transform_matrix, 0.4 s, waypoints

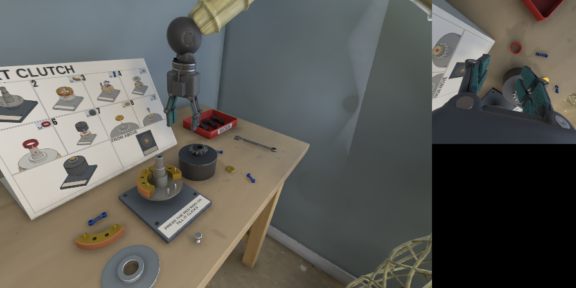R 775 -497 116, -1 -1 -100, -91 41 0, 63. Camera 804 76 375, -20 -84 -50, -98 18 10
matrix: -0.405 -0.914 -0.006 0.775 -0.914 0.405 -0.013 -0.497 0.014 0.000 -1.000 0.116; gripper: 0.063

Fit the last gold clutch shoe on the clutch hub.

matrix: -0.134 -0.991 0.001 0.838 -0.991 0.134 -0.005 -0.372 0.005 -0.002 -1.000 0.145
